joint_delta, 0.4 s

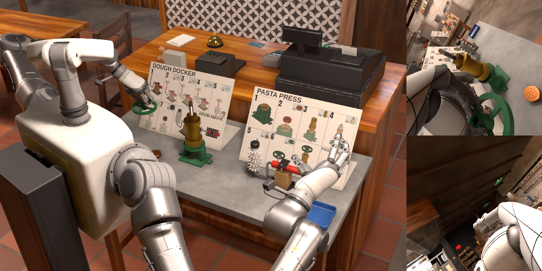R joints -33 53 37 127 -114 1 -109, 452 -434 448, 79 62 2, 55 -71 43, 104, tips 9 -10 133, 25 112 135, 7 113 135, -11 113 131. L joints 55 93 -68 106 127 -38 -80, 585 445 208, 34 3 -94, -19 98 -3, 22, tips 15 -29 134, 26 -67 136, 7 -68 135, -11 -45 61. Torso joints 809. Base. Camera -427 -936 1174, 57 59 -56, 69 -72 -6

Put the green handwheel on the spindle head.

R499501499499500498500500i500500500r500500500 L606497494582405478692486t501481495i498510497m499509496r500499500 B500500500
